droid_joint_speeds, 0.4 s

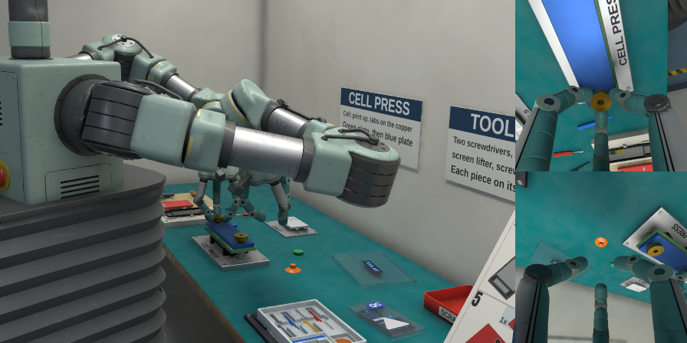R joints 71 48 -66 142 -161 130 150, 415 -200 940, 38 2 -92, 35 92 16, 39, tips 0 -28 146, 24 13 146, -24 13 146. L joints 103 14 -119 95 -100 75 -137, 495 44 868, 0 0 -100, -98 19 0, 24, tips 0 20 145, 17 -10 145, -17 -10 145. Torso joints 335. Base. Camera -510 -985 1290, 73 65 -22, 67 -74 1

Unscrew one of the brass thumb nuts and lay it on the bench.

[0.00, 0.00, 0.00, 0.00, 0.00, 0.00, 0.00, 0.72, 0.000, 0.000, 0.000, 0.000, 0.000, 0.000, 0.000, 0.000, 0.000, -0.07, 0.03, 0.10, 0.00, -0.13, 0.11, 2.06, 0.94, 0.000, 0.003, 0.002, 0.005, -0.005, 0.005, -0.009, -0.003, 0.004, 0.000, 0.000, 0.000, 0.000]
